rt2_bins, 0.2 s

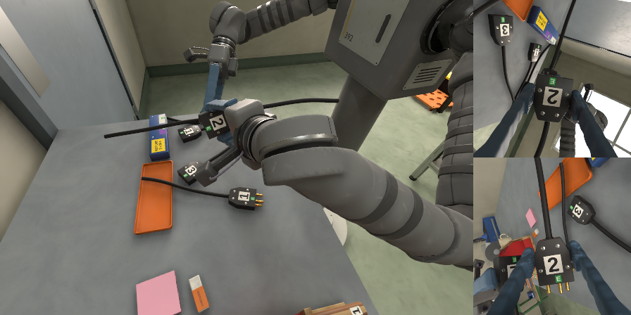R 551 74 168, 38 69 -61, -23 -57 -79, 53. L 545 173 220, 18 -87 -45, 23 -41 88, 54. Camera 612 532 507, -19 -65 -74, -96 27 1

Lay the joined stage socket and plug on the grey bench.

0 147 128 132 155 137 119 164 121 120 134 102 139 125 164
